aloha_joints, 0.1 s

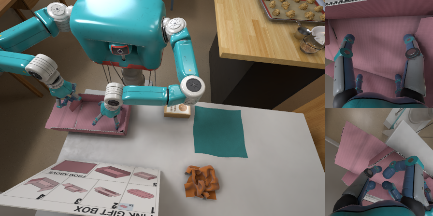R joints 82 54 -57 117 94 -99 -1, 408 -167 846, 0 0 -100, 15 99 0, 5, tips 0 1 123, 19 0 91, 0 19 91, -19 0 91. L joints 85 37 -69 103 -93 72 -139, 440 2 792, 2 -35 -94, -75 62 -25, 126, tips 0 73 123, 72 0 124, 0 -73 123, -73 0 123. Torso joints 279. Base. Camera 726 267 1488, -47 -1 -88, -13 99 5
[1.484, 0.647, -1.201, 1.796, -1.624, 1.250, -2.431, 1.00, 0.000, 0.073, 0.123, 0.072, 0.000, 0.124, 0.000, -0.073, 0.123, -0.073, 0.000, 0.123, 1.439, 0.941, -1.001, 2.051, 1.637, -1.736, -0.015, 0.04, 0.000, 0.001, 0.123, 0.019, 0.000, 0.091, 0.000, 0.019, 0.091, -0.019, 0.000, 0.091, 0.279, 0.000, 0.000, 0.000]

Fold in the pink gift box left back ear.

[1.465, 0.655, -1.206, 1.812, -1.648, 1.226, -2.424, 1.00, 0.000, 0.073, 0.123, 0.072, 0.000, 0.123, 0.000, -0.073, 0.123, -0.072, 0.000, 0.124, 1.483, 0.928, -1.037, 2.005, 1.652, -1.718, 0.135, 0.05, 0.000, 0.000, 0.123, 0.019, 0.000, 0.091, 0.000, 0.019, 0.091, -0.019, 0.000, 0.091, 0.278, 0.000, 0.000, 0.000]
